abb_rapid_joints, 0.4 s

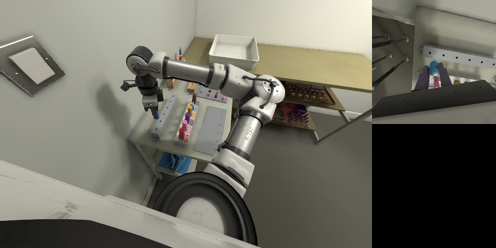R joints 24 99 -75 120 -74 98 -15, 557 244 144, 0 0 -100, 92 40 0, 23. Torso joints 540. Camera 242 20 543, 59 16 -79, 27 -96 0
MoveAbsJ [24.0,99.1,-74.7,120.4,-74.3,98.1,-15.0], vmax, fine, tool0;
g_MoveTo 23.0;
Set_torso [539.6];

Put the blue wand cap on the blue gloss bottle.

MoveAbsJ [29.5,97.1,-72.7,112.3,-76.2,103.0,-75.4], vmax, fine, tool0;
g_MoveTo 19.1;
